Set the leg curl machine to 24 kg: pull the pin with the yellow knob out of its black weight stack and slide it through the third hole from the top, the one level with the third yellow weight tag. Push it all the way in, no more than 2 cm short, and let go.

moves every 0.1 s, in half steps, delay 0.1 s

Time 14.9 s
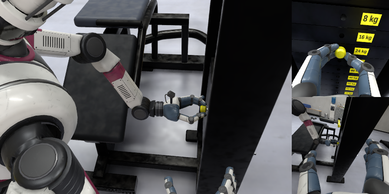C551 R518669319517519597595471489126t500425645i523574647m500574647r477574647e451626217 L536733416599499488488500401017t500517644i523487646m500483646r477417643e438667438

Lt500499500i500501500m500501500r500499500
Lt500501500i500499500m500499500
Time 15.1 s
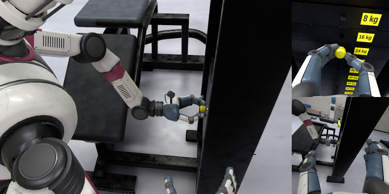C551 R518669319517519597595471489126t500425645i523574647m500574647r477574647e451626217 L536733416599499488488500401018t500518644i523487646m500482647r477417644e438666438

Lt500502500i500498500m500498500
Lt500503499i500497499m500497499
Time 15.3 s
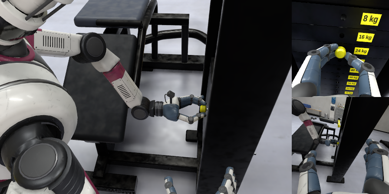C551 R518669319517519597595471489126t500425645i523574647m500574647r477574647e451626217 L536733416599499488488500401021t500520645i523485647m500481647r477417643e438666438

L498500500t500508500i500490500m500492500r500495497
L492500500500500502500t500519500i500481500m500483499r500489493
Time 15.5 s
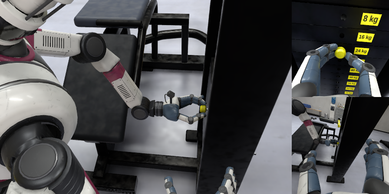C551 R518669319517519597595471489126t500425645i523574647m500574647r477574647e451626217 L536733417599499488488500401025t500521644i523483646m500479647r477416643e438666438

L485498503501500506500t500525500i500475500m500477499r500491494
L474496505502502511500t500528500i500473500m500475500r500489492
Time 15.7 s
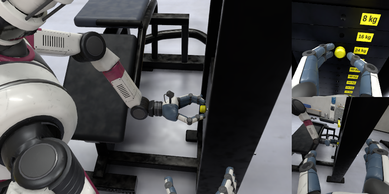C551 R518669319517519597595471489126t500425645i523574647m500574647r477574647e451626217 L534733417599500488488500401044t500531645i523472647m500469647r477410639e438666439

L462492504503502515500t500521500i500478500m500480500
L451486508502502521500r500496496
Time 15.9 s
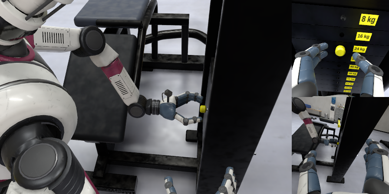C551 R518669319517519597595471489126t500425645i523574647m500574647r477574647e451626217 L531733417599505488488500401075t500546645i523455647m500454647r477405636e438663443

L443480507503502527500r500496497
L441472508504502531500r500496497
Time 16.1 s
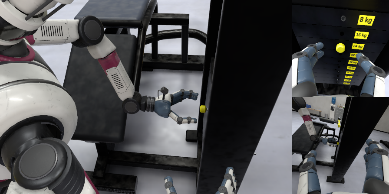C551 R518669319517519597595471489126t500425645i523574647m500574647r477574647e451626217 L526732418598513488488500401089t500554645i523447647m500447647r477404635e437657449

L441466508504502531500
L447464508504502529500r500496496
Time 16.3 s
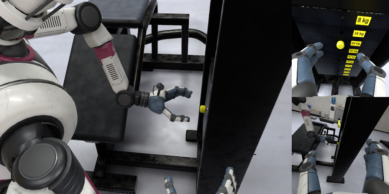C551 R518669319517519597595471489126t500425645i523574647m500574647r477574647e451626217 L519729419596524488487500401091t500555645i523446647m500446646r477402633e436649455

L456468505503504525500r500497497
L469472504502504519500
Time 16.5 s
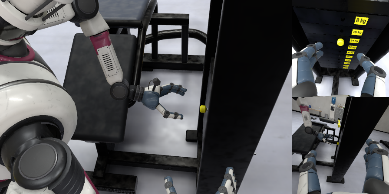C551 R518669319517519597595471489126t500425645i523574647m500574647r477574647e451626217 L514725420593534488487500401092t500555645i523446647m500446646r477400631e435640460

L479480504501502515500t500501500r500498498
L489488502
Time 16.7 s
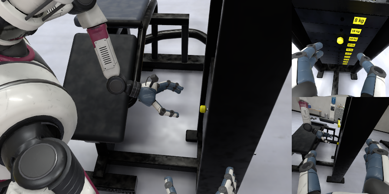C551 R518669319517519597595471489126t500425645i523574647m500574647r477574647e451626217 L511723420591540487486500401092t500555645i523446647m500446646r477398630e435633463

hold
hold
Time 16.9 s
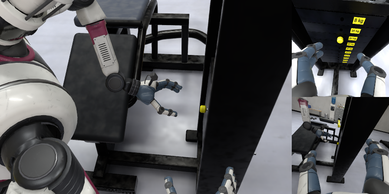C551 R518669319517519597595471489126t500425645i523574647m500574647r477574647e451626217 L510722420590542487486500401092t500555645i523446647m500446646r477398629e435630463

hold
L500500500
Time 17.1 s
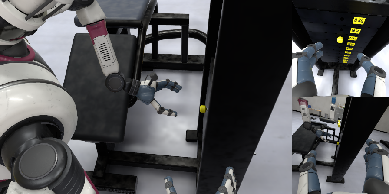C551 R518669319517519597595471489126t500425645i523574647m500574647r477574647e451626217 L510722420590542487486500401092t500556645i523446647m500446646r477398629e435630463

hold
hold
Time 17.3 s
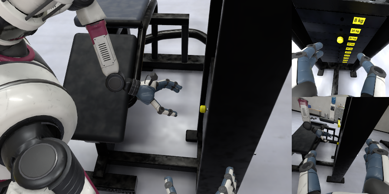C551 R518669319517519597595471489126t500425645i523574647m500574647r477574647e451626217 L510722420590542487486500401092t500556645i523446647m500446646r477398629e435630463

hold
hold
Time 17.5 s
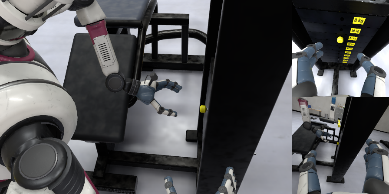C551 R518669319517519597595471489126t500425645i523574647m500574647r477574647e451626217 L510722420590542487486500401092t500556645i523446647m500446646r477398629e435630463

hold
hold
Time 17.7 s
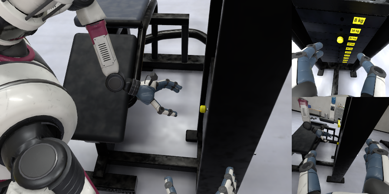C551 R518669319517519597595471489126t500425645i523574647m500574647r477574647e451626217 L510722420590542487486500401092t500556645i523446647m500446646r477398629e435630463

done
